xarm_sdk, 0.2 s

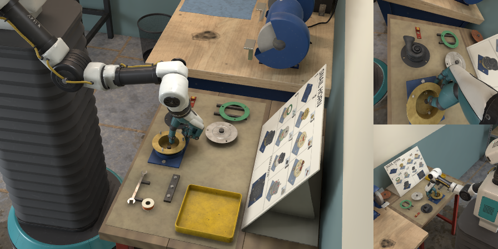R 522 -202 32, -29 -15 -95, 67 68 -31, 22, tips 15 21 124, 15 73 126, 6 43 74, -9 39 65, -21 39 59. Base. Camera 733 -1254 1010, -13 75 -65, 98 17 0
arm.set_servo_cartesian([522.4, -202.4, 32.2, -161.8, -5.6, 133.7])
arm.set_gripper_position(194)
arm.move_thumb(14.8, 21.3, 124.3)
arm.move_index(14.9, 73.1, 125.5)
arm.move_middle(6.4, 43.3, 73.7)
arm.move_ring(-9.4, 38.9, 64.6)
arm.move_little(-21.4, 39.0, 59.5)
base.move(0.0, 0.0, 0.0)

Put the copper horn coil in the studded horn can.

arm.set_servo_cartesian([525.4, -199.7, 33.9, -161.9, -5.6, 133.7])
arm.set_gripper_position(198)
arm.move_thumb(14.8, 21.0, 124.4)
arm.move_index(14.9, 72.8, 125.5)
arm.move_middle(6.3, 43.5, 73.7)
arm.move_ring(-9.4, 39.9, 65.4)
arm.move_little(-21.3, 39.1, 59.8)
